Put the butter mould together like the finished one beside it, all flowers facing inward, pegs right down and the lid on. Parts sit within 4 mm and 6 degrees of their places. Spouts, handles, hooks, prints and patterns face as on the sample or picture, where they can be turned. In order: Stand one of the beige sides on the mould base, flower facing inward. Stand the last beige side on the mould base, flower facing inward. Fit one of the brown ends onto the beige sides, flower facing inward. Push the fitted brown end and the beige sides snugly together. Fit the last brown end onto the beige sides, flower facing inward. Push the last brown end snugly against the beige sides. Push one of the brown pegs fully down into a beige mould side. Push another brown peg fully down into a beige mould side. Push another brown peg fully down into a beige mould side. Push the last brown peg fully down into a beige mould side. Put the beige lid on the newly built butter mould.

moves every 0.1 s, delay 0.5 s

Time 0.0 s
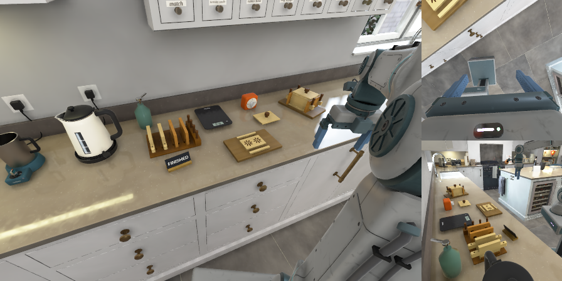C541 R594594351500600500600500491110e548524277

hold
B504500505
B513500518
B526501536
R499501503 B537502552
B544503562
R499500501 B547503565
B547503563
B543502557
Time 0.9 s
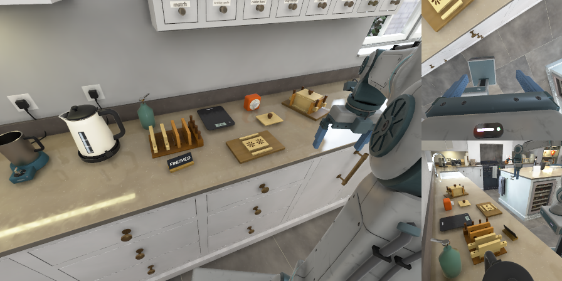C541 R594594351500600501600500491110e548524277

B535502546
B524501531
B511500514
R501499498
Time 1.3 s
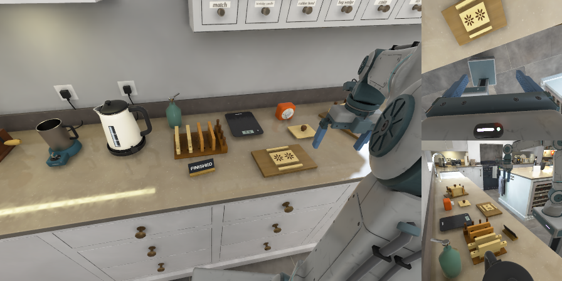C541 R593594351500600500600500491110e549524274

hold
R501500499
hold
R500500500
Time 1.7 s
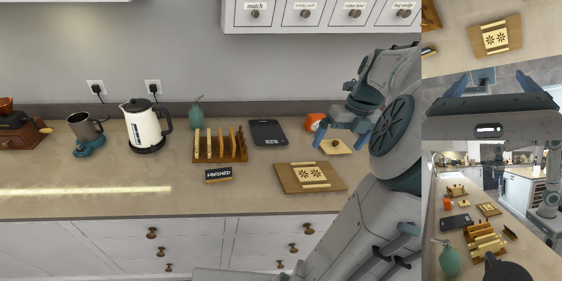C541 R593594351500600500600500491110e548524275

hold
hold
hold
hold
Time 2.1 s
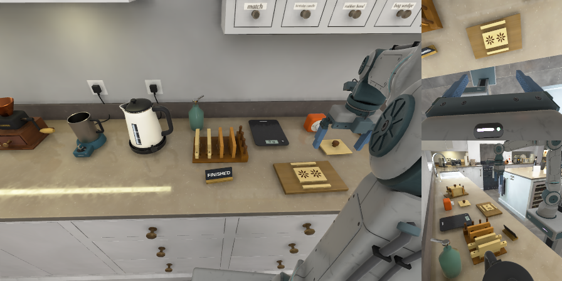C541 R594594350500600500600500491110e548524276

R490493506
R478487513
R463490521500499500500
R453498526500498500460
R448504529500498500460
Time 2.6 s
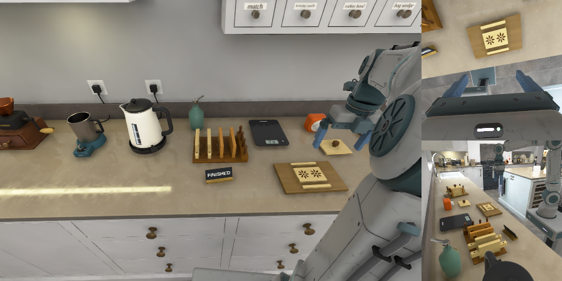C541 R594594351500600500600500491110e548524277

R446507530500499500460
R446509531500499500468
R445510532500498500500
R444512532
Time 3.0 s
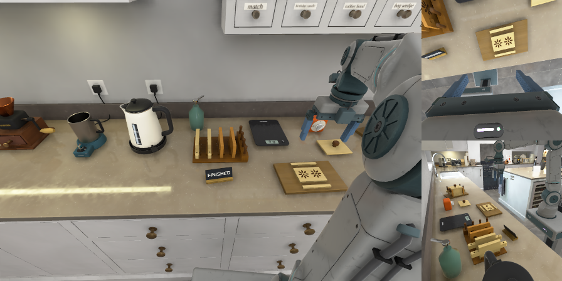C541 R582590357500600500600500492105e547524277

R444513531500499501500
R444513531500498501500
R444513532
R445514531501499500500
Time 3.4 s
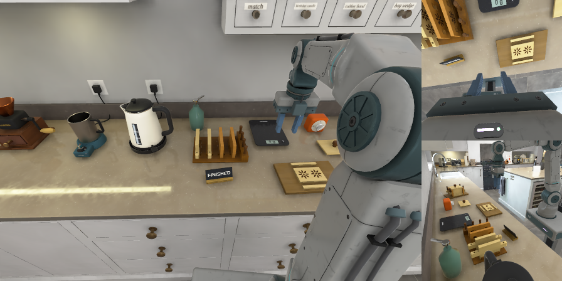C541 R559593371501600500600499495038e545525284

R446515530501498500500
R447516530
R448518529500499500500
R451520528500498500500
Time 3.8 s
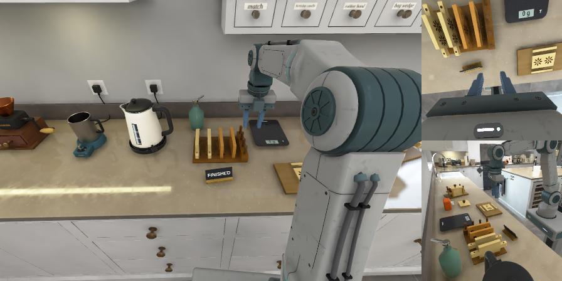C541 R534599385500600500600500497038e542530297

R453522526
R457527524501499501500
R463530521
R475530514500499500500
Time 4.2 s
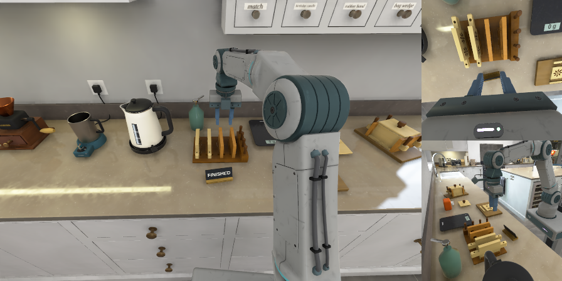C541 R511605399500600500600500499038e535538313

R486526508
R495515503
hold
R501500499
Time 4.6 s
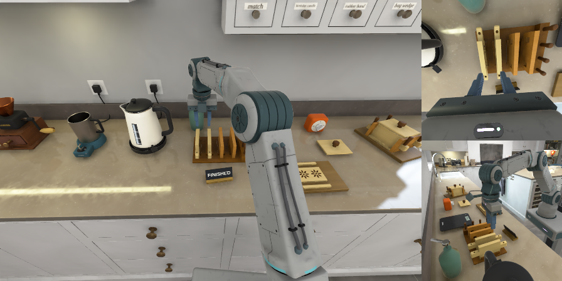C541 R491616410500600500600500501038e524551327

hold
R500502500
R500510501
R501521501
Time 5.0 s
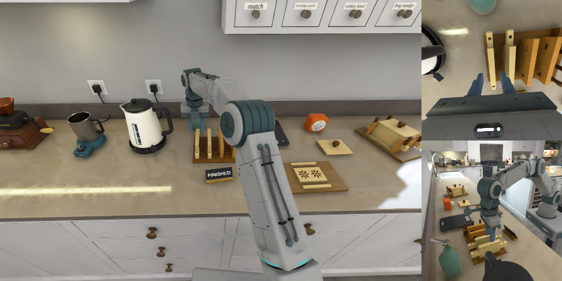C541 R485625413500600499600500502038e519559333

R501526501
R501527501
R500524500
R500521500
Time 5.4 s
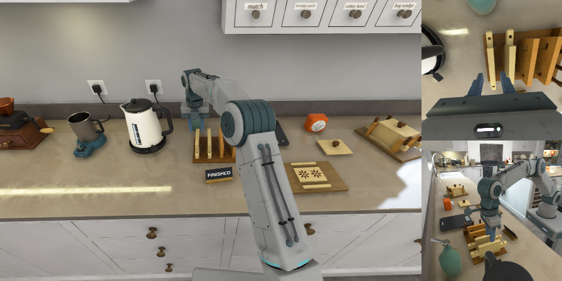C541 R485626413500600500600500502038e519559333

R500511500
hold
hold
R500500500501500501462
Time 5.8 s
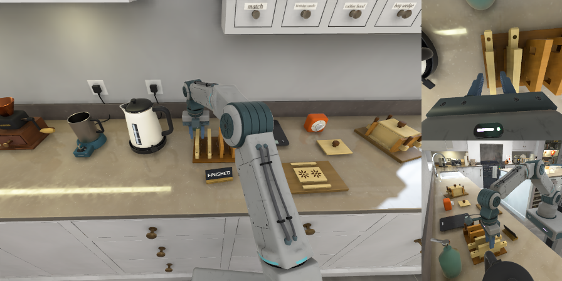C541 R486637414500600499600500502038e519561335

hold
R500499499500500500500
hold
R500500500
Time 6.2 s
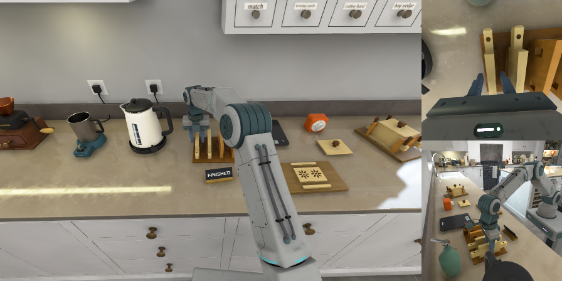C541 R486641414500600500600500502038e519563336

hold
hold
hold
R501488500
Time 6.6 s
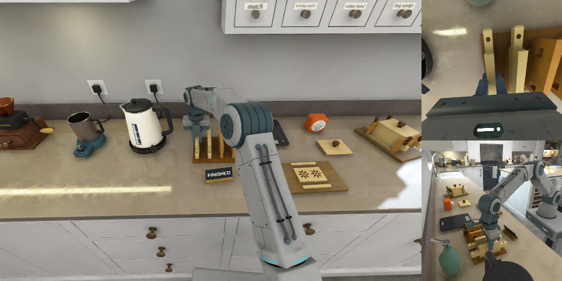C541 R486641414500600500600500502015e519562336

R501475500500501500500
R505463498500502500500
R511457497500504500500
R521455495500508501500
R531458491500512501500
R541466488500516501500
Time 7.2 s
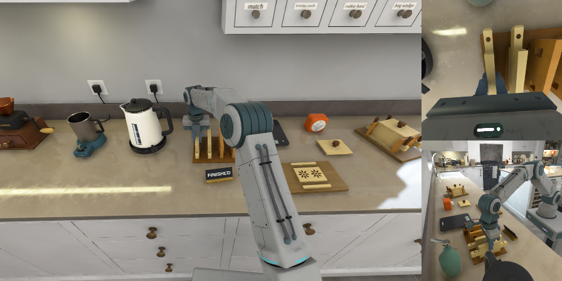C541 R486640414500600500600500502015e519562335

R548473487500518501500
R553481486499520501500
R555486485500521501500
R558491484500522501500
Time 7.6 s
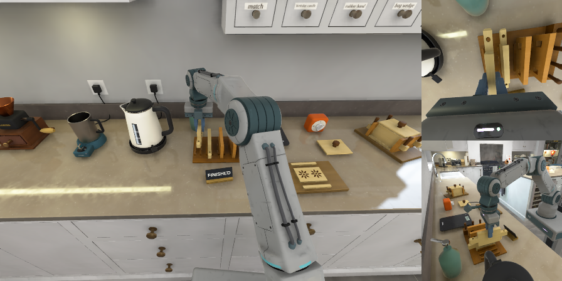C541 R493620412499600501600501492015e524552329

R559495483500522501500
R560499484500522501500
R560500483501523500500
R560501483501523500500
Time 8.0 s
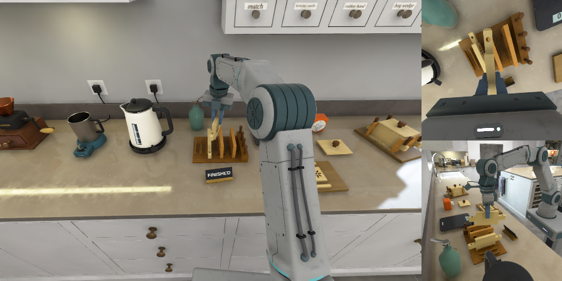C541 R514610406497600501593503464015e534542318

R560502483501523501500
R559504484501522501500e518495489
R558506485501521500500
R557509485501521500500
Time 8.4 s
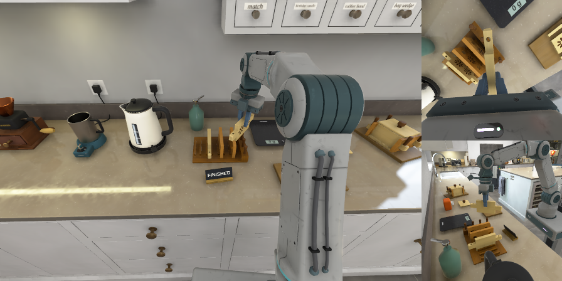C541 R536608399496600502579504439015e540537311

R554512485501521500500
R551516485501520500500
R548522486501518500500
R541529489501515500500
